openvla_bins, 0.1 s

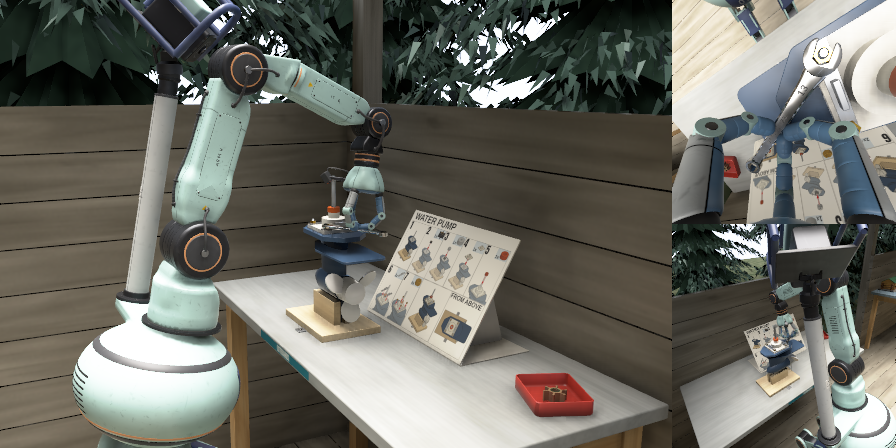R 53 16 1608, -12 99 3, 53 4 85, 7, tips 0 -19 134, 6 4 133, -6 4 133. Base. Camera 1313, 0 -98 -20

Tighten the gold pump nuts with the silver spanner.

127 129 127 128 130 128 0 128 128 128 128 128 128 128 128 128 128 128 128
